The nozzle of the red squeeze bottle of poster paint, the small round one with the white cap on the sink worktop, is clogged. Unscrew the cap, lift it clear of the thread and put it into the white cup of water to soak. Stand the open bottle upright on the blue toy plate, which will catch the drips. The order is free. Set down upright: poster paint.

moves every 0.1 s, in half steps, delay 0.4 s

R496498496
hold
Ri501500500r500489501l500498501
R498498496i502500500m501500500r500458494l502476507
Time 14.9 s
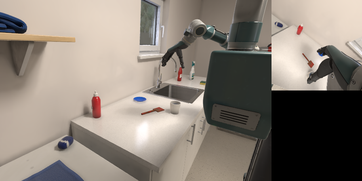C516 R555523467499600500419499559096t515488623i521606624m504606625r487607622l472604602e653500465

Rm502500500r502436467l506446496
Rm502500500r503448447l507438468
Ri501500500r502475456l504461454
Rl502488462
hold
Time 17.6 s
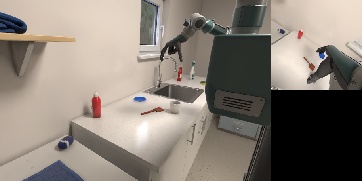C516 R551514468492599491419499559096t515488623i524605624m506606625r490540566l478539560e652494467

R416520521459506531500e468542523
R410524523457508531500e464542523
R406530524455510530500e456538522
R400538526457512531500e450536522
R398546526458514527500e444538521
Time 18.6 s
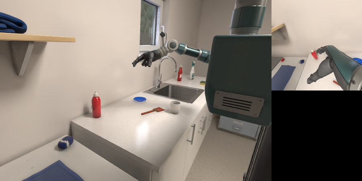C516 R508526478447556437426504567096t515488623i524605624m506606625r490540566l478539560e631518479

R411574505483518511500e423510508
R419572503489518509500e419506505
R428568502493516507500e424502502
R435560505499516506500
R445552505504514504500e432496496
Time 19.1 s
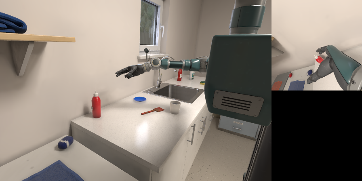C516 R480543481431529433434514574096t515488623i524605624m506606625r490540566l478539560e611525483

R453540504508512505500e436492495
R461532505510510505500e444492493
R465522507509510507500e444486493
R473518506510508505500e456492492
R478508504510506505500e462490493
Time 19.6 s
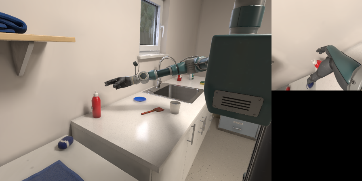C516 R460559483422521442443514581096t515488623i524605624m506606625r490540566l478539560e591525484

R484504503508504505500e468492493
R488502501508502503500e476494494
Re486498497
hold
R500498496
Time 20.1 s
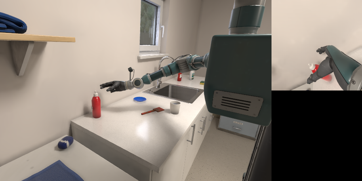C516 R451565486417522449449504586096t515488623i524605624m506606625r490540566l478539560e579522482

hold
hold
hold
hold
hold
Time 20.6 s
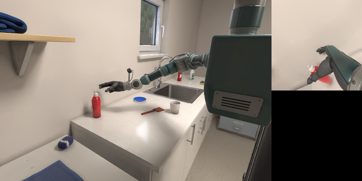C516 R450566487416522451450500586096t515488623i524605624m506606625r490540566l478539560e576521481

R503496490
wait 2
R501496494
hold
Ri500498501
R499502494t500506501i500491501m500494500
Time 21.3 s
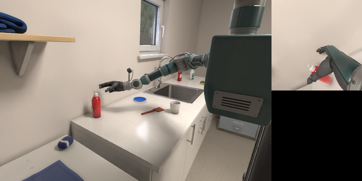C516 R450566486416522451450501586096t515488623i524605624m506606625r490540566l478539560e576520482

R495506492500500502500t500511501i500486501m500488500
R489514485t500511501i500488500m500488500
R482520478t500513500i500490499m500488500
R476522476t500513500i500489500m500488500
R472522476t500513500i500488500m500488500
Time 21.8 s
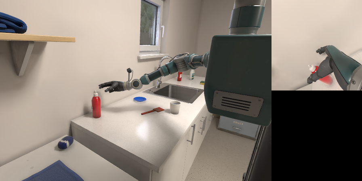C516 R449566486416522451450501586095t515491624i524599626m506603625r490540566l478539560e575520481

R472518476502502500500t500513500i500487500m500488500
R474514478t500511500i500493500m500488500e467510483
R479506482t500509500i500495500m500495500e471506488
R487500489t500502500i500497500m500495500e485504491
R495500492t500502500m500497500e488506495
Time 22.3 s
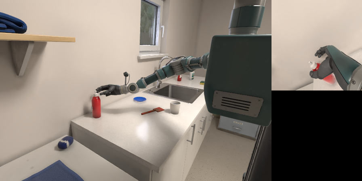C516 R443571482416521451449500586056t515511624i524580625m506583625r490540566l478539560e570525479

Rt500503499i500498499m500496499
R500498496t501514498i499493499m500493498r500500498l501500498
Rt500503500i500499500m500498500r501500500l501500500
Rt500498501i500502501m500501501r500500501
Ri501498501m500497501r500500501l500500501
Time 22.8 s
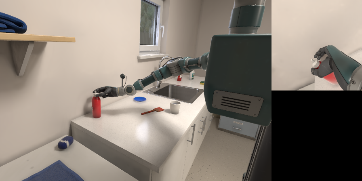C516 R439573479415522451450500587038t515520624i524573625m506573625r490540566l478539560e564526476

hold
Ri500495500m500495500
Ri500494500m500495500
Ri500494500m500495500
Ri500494500m501500500
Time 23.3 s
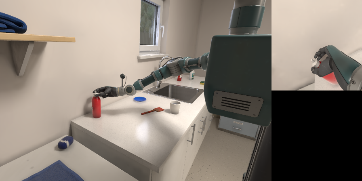C516 R439573479415522451450500587032t515522625i524570626m506569625r490540566l479539560e564526476

Ri500494500m500501500
Rt500503500i500498500m500499500
Rt501512498i499495498m500494498r500500499l500500499
Rt501517496i498493497m500491497r500500497l501500497
Ri498492497
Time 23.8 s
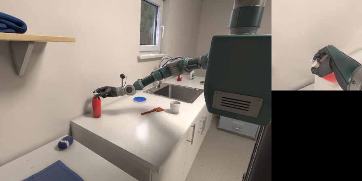C516 R439573479415522451450500587026t515522625i524562626m506564625r490540566l479539560e564526476

Rt501517496i498490497m499492497r500500497
Rt502519495i498489496m499490496r500500497l501500497
Rt502521494i498488496
Rr500500497
R502494496r500500497l500500498
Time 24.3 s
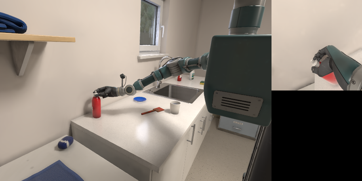C516 R439573479415522451450500587022t515525624i524561626m507563625r490540563l479539557e564526476

R502488496l500500498
R502478494500498500500
R503464490t503522493m500489495r500501498l500501498
R508458479500494502500t504526492i498487495m500488495
R515458465500490502500t504528490i498486494m499486494
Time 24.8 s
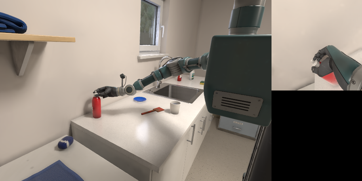C516 R439573479415522451450500587021t515525624i524560626m506562625r490540559l479539554e564526476

R522466448500484500500t504530489i497485494m499485493r499501499l500501499
R530474432500480500500i497486494e523486512
R535486419500476500500r499501499e523494510
R538492409500472500500e523502508
R538496405500472500500e522508506
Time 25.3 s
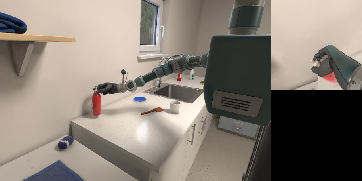C516 R442565475418522447445500584020t514526624i524559625m506562625r491541557l479540551e567522478

R540496403500472500500r500502499l500501500e520504506
R540496403500470500500e510502503
R540496403500470500500e504494502
R540498403500472500500e494490499
R540498403500472500500e490486499
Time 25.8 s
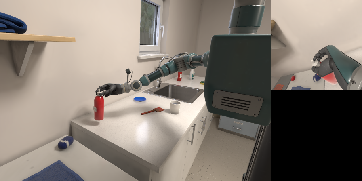C516 R451563453432522430428500569020t514526624i524559625m506562625r490542556l478541551e574520481

R538496403500470500500e482484497
R538496403500470500500e480482496
R538496405500470502500e472478494
R538498405500472500500e469480491
R536500409500474500500e467484489
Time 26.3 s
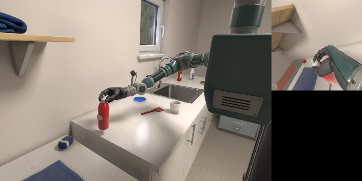C516 R462563428452522415413500549020t514526624i524559625m506562625r490543555l478542551e575518482

R535506415500474500500t505529489
R530512430500478500500
R521516446500484500500
R513516463500490500500
R508516479500494500500
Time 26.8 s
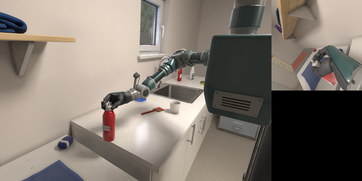C516 R473564404475522406403500525020t514526624i524559625m506562625r490543555l478542551e570515480

R505510490
hold
hold
R500498496
hold
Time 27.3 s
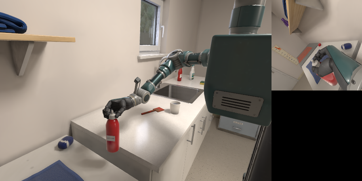C516 R477568394486522403401500514020t515526624i524560625m506562625r490543555l478542551e564516478

hold
hold
R500500498
hold
hold
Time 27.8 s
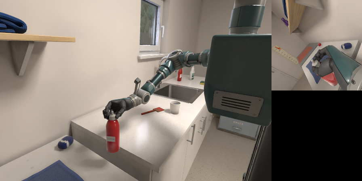C516 R477568394486522403401500514020t515526624i524560625m506562625r490543555l478542551e564516477

hold
hold
R502506498t505538484i497481492m499480490
R502516498t506540482i496480491m499479489
R504534498t506543480i495477490m499476488
R504548500
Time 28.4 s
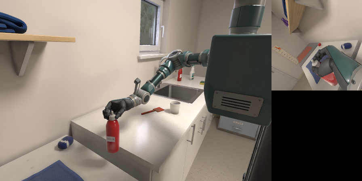C516 R477569394486522403401500514020t515526624i524560625m506562625r490543555l478542551e564517477

R506558501502500500500
R504558500504500500500t505544479i493482492m500478489e487524489
R504550496506500499500
R502538494508500497500
R501524486514500495500t509544479i500478490
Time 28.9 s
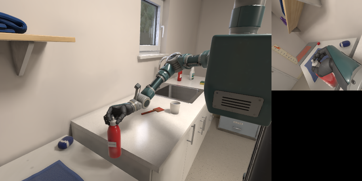C516 R478577395486522403401500514018t515525624i527556624m505561625r490543555l478542551e563520476

R498512480519502494500
R494508471523502492500
R493504465525502490500t505544479i495482492m499478488
R495504463523500492500
R499506470519498492500
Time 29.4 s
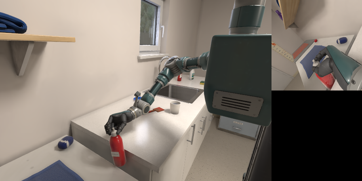C516 R478587394487530406401500514018t515526624i522557625m506560625r490543556l478542551e561526474

R500510478519500492500
R496512478523502492500i497480491e525582466
R494516473525504490500e503560464
R493518469527506488500e485540467
R493522469527506488500
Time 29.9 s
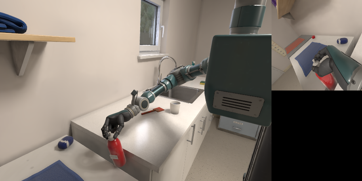C516 R476588387489548413401504515017t515527624i523557625m505561625r490543555l478542551e568540473

R492522471525504490500
R496524478523504490500
R497524484521504492500t504542480
R499524490517504493500
R502522496512504495500
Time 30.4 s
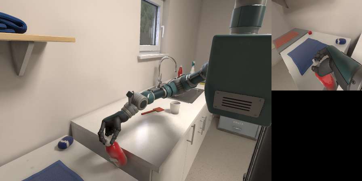C516 R474590380490565425402507519017t516527624i524557625m505561625r490543555l478542551e568554465

R504518500
R506516504504502496500t503541480i495479490m500476486
hold
R505514506
hold
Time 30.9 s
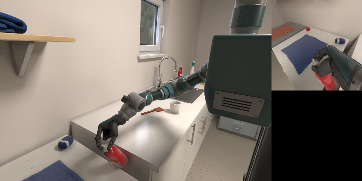C516 R472593376492575434403509522017t516528624i525558626m505562626r490543555l478542551e562556459

hold
R512514503506500501500t502540481i497477489
R518514498508496505500
R527516490511492511500
R535516485513488515500
R535516485513488513500
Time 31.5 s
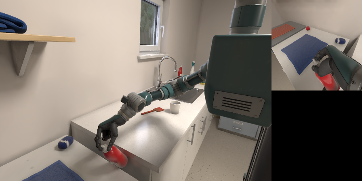C516 R472593376493575435403509522017t516528624i523559626m505562626r490543555l478542551e561556459

R529516490511490511500
R518516498507494507500
hold
hold
Rt501539482
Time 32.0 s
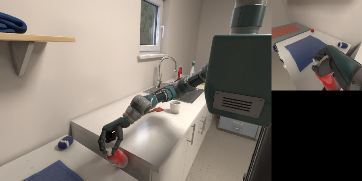C516 R477594371489580440401496512017t516528623i523559626m505562626r490543555l478542551e564558459

hold
R505516508502502496500
R505518510502500496500
R507518511501494492500
R507520511499488488500e482464519
R507520511497484484500t505541480m500477488e474452522
R507520511497482484500e470448520
R507520511498480482500
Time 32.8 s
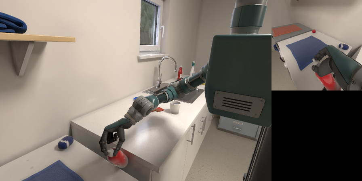C516 R478594370489580441401493509017t516528623i523559626m505562626r490543555l478542551e564559459

R507516511498480482500
R507514513498480482500
R507514513498480482500
R507514513496480482500
R509514511496480482500
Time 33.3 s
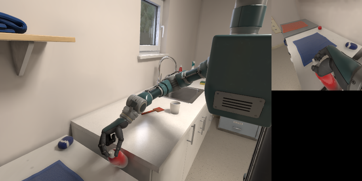C516 R479595369507578438400504494017t517528624i523559626m506561625r490543555l478542551e557547462

R509514509498480482500
R511512507498478480500
R511512507498478480500
R511512507496478482500
R509510507496478482500
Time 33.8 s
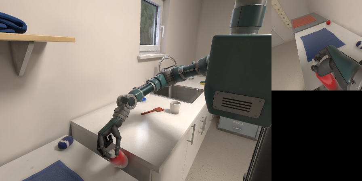C516 R480595369528573437404516476017t518527624i523558626m506561624r490543555l478542551e550540461

R509510507496478482500
R509510507497482484500
R507508507499486488500
hold
R507508509502498496500
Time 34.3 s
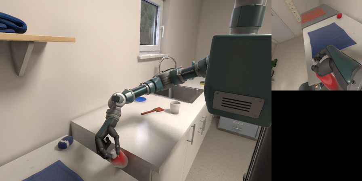C516 R481595369549565441414526457017t517528624i523558625m506561624r490543555l478542551e545544455

hold
hold
R505510510502500498500
R507512511502498496500
R507514511501494492500
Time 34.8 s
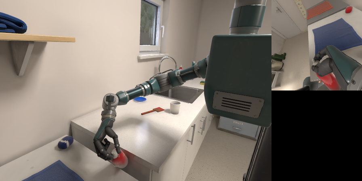C516 R482595369559559445421531448017t516528624i523558626m506561625r490543555l478542551e542545451

R507514511499488490500
R507516511499484488500
R509516511499484486500
R509514511499486488500
R509514511499490490500
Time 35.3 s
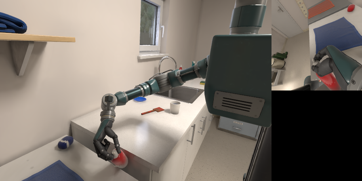C516 R482595369563557447424533444017t517528624i523558626m506561625r490543555l478542551e541545449

hold
R509512513502498496500t505541480
hold
hold
R507510513t505540481i497478490m499478489
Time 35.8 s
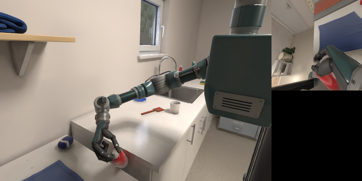C516 R482595368573549453434536434017t517528624i523559626m506561625r490543555l478542551e536546442

R505508512504502496500t504537484i497479491m499479490
R503506512502502496500t504535485i497480491m499480491
R499500510500504496500t503534486i498481492
R497494508496504496500t503533487i498482492
R495490508492504495500t504532488i498482493e496496498
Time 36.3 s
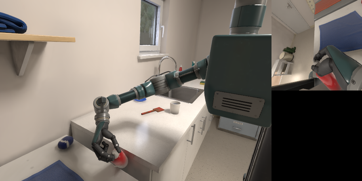C516 R482595368574549454434537434017t518528624i522559626m508561625r490543555l478542551e536546441

R497484510488502497500i497483493m494481490
R499478510486500501500i498484494m494482491
R505478514480500504500t506533487i498486494
R508480523475498506500
R511484531473498508500m499484491
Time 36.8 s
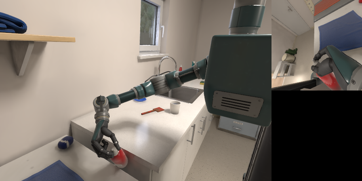C516 R481594371574544450434536434017t517527624i523558625m511560625r490543555l478542551e536546441

R513486535471498510500
R515490537469496509500
R515494537469496509500t508532488i498487495m501485493
R513496535471498510500
R513492535473498510500
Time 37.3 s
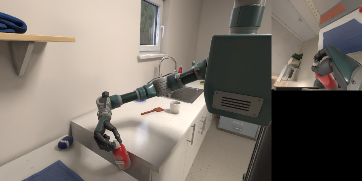C516 R483588376573537442434518427017t516527624i523557625m504560625r490543555l478542551e539549443

R512482529477498508500
R508472521481498506500
R507460513486498505500e505494512
R508448505490500503500e506490521
R506436501494500501500i497486494m500484492e510486525
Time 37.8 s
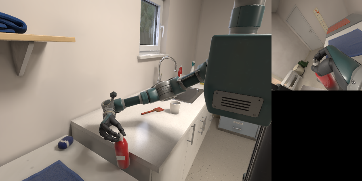C516 R486586386571527435435492425016t517527624i524557625m505560625r490543555l478542551e544556444

R504432498496502500500e510486525
R502438498498506500500
R502448504500512500500
R503460512500520500500
R504474518498526500500t502531487
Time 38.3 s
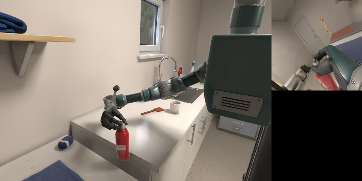C516 R487574389571523433436481426016t518528624i524557625m506560625r490543555l478542551e547555448

R504486524498530500500
R504494528500534500500
R503498530500538500500t501531488e567506536
R504498528500538498500e567504534
R504498528500538498500e566504528
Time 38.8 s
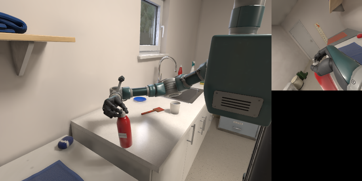C516 R487563392559522422425480437015t521528624i523557625m506559624r490543555l478542551e555554457

R504500528500538500500e566506524
R504498528500538500500
R504498528500538500500
R504498528500536500500
R504500528502536500500t500531488
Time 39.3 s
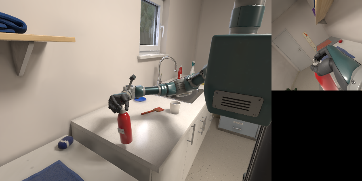C516 R487563400530522407408480466015t520528624i523557625m506559624r490543555l478542551e573556465

R504498526500538498500
R504498526500538498500
R504498526500538500500
R504498526500538500500
R504498526500538500500
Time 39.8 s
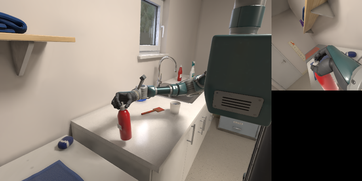C516 R486563408498522403402480498015t520528624i523557625m506559624r490543555l478542551e590557469

R502498526500536500500
R502500526500534500500
R504502522500532500500
R502502518500528500500
R501502512500522500500i498487495
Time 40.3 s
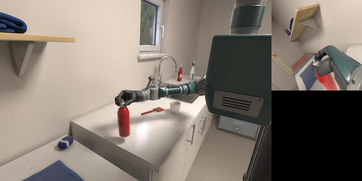C516 R486563416465522409407480531015t519528624i523557625m506559624r490543555l478542551e604556471

R499502506500514500500
R500502502500508500500
hold
R502498498
hold
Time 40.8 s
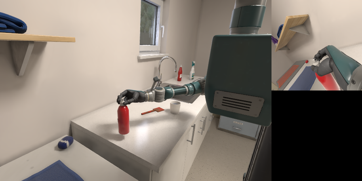C516 R485564423443521420418480553015t519528624i523557625m506559624r490543555l478542551e611554471

hold
R500498496
hold
hold
hold
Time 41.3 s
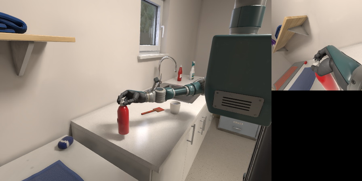C516 R485564423442521422419480555015t519528624i524557625m506559624r490543555l478542551e611555471

R502500496502502500500
R504504496504502502500
R506510495504500504500
R510514495506500504500
R511518493506500504500
R510518495505500506500
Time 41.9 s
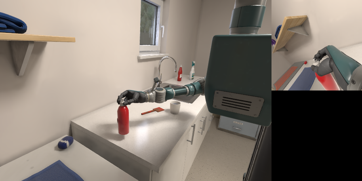C516 R485565423441522422419480555015t519528624i524557625m506559624r490543555l478542551e611555471

R508520495504500504500
R504518496504500502500
R502514496
R500510498t500530488
R500506496
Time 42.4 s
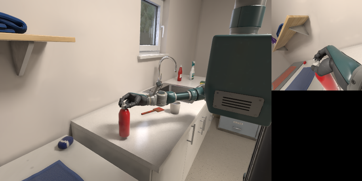C516 R488569423440522423420474554015t519528624i524557625m506559624r490543555l478542551e616563464

R500502496
hold
hold
hold
hold
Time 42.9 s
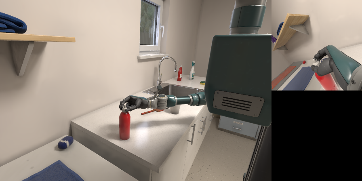C516 R488573423440523423421472554015t519528624i524557625m506559624r490543555l478542551e617568458

Re505514482
Re506524472
Re505526468
Re505528464
Rt499525491i498489496m500488494e504532456
Rt499510498i499496499m500495498
